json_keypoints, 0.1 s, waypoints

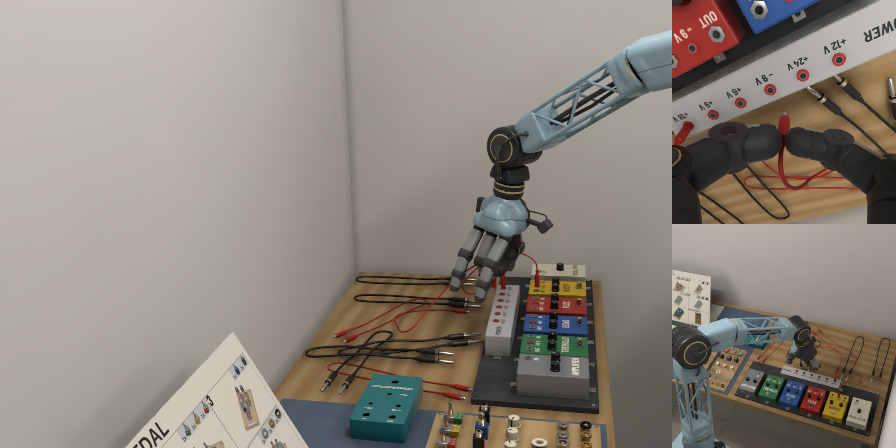R 649 -135 132, 15 -5 -99, 34 94 0, 2, tips 0 -14 159, 30 95 176, 0 11 161, -30 95 176. Base. Camera 241 1500 722, 41 -87 -27, -91 -41 -5
{"arm": {"points": [630.7, -128.5, 250.2, 645.3, -144.9, 131.7, 652.8, -124.2, 131.8], "thumb": [0.0, -14.2, 159.0], "index": [30.3, 95.0, 175.6], "middle": [0.0, 11.2, 160.6], "ring": [-30.3, 95.4, 175.7]}, "base": [0.0, 0.0, 0.000]}

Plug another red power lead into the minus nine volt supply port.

{"arm": {"points": [630.7, -128.4, 250.2, 645.7, -144.0, 131.8, 652.5, -125.2, 131.8], "thumb": [0.0, 1.3, 148.1], "index": [30.3, 95.5, 175.8], "middle": [0.0, -13.7, 143.5], "ring": [-30.3, 95.8, 175.5]}, "base": [0.1, 0.0, 0.000]}
